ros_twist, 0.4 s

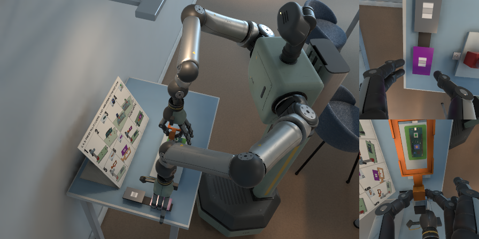R 498 113 1005, 5 15 -99, -93 36 0, 17, tips 0 -18 144, 23 78 145, 0 16 146, -23 78 145. L 552 318 846, 2 5 -100, -37 -93 -6, 62, tips 0 41 145, 23 -39 147, 0 -39 147, -23 -103 129. Base. Camera 641 858 2037, -14 -62 -78, -99 13 7

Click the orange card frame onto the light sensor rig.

right_twist: {linear: {x: 0.000, y: 0.002, z: -0.003}, angular: {x: 0.02, y: 0.00, z: 0.00}}
right_gripper: {position: 0.002}
right_thumb: {thumb_x: 0.000, thumb_y: 0.000, thumb_z: 0.000}
right_index: {index_x: 0.000, index_y: 0.000, index_z: 0.000}
right_middle: {middle_x: 0.000, middle_y: 0.000, middle_z: 0.000}
right_ring: {ring_x: 0.000, ring_y: 0.000, ring_z: 0.000}
left_twist: {linear: {x: 0.000, y: 0.000, z: 0.000}, angular: {x: 0.00, y: 0.00, z: 0.00}}
left_gripper: {position: 0.061}
left_thumb: {thumb_x: 0.000, thumb_y: 0.000, thumb_z: 0.000}
left_index: {index_x: 0.000, index_y: 0.000, index_z: 0.000}
left_middle: {middle_x: 0.000, middle_y: 0.000, middle_z: 0.000}
left_ring: {ring_x: 0.000, ring_y: 0.000, ring_z: 0.000}
cmd_vel: {linear: {x: 0.000, y: 0.000}, angular: {z: 0.000}}
